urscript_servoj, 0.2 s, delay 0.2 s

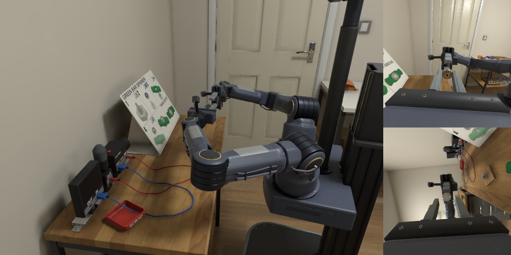R joints 65 86 97 102 -22 57 -158, 449 -104 175, 0 100 0, -1 0 -100, 40. L joints 42 70 73 107 13 29 -98, 450 -57 175, 0 -100 0, -100 0 1, 25. Torso joints 410. Base. Camera 118 1050 631, 32 -84 -43, -94 -34 -1
servoj([1.1305, 1.4957, 1.6894, 1.7873, -0.3924, 0.9982, -2.7655]) # right
rq_move(162) # right
servoj([0.7271, 1.2182, 1.2678, 1.8629, 0.2302, 0.5016, -1.7171]) # left
rq_move(198) # left
set_torso([0.410])
set_base([0.000, 0.000, 0.0000])

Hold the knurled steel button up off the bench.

servoj([1.0926, 1.4992, 1.6688, 1.8099, -0.4099, 0.9374, -2.7543]) # right
rq_move(255) # left
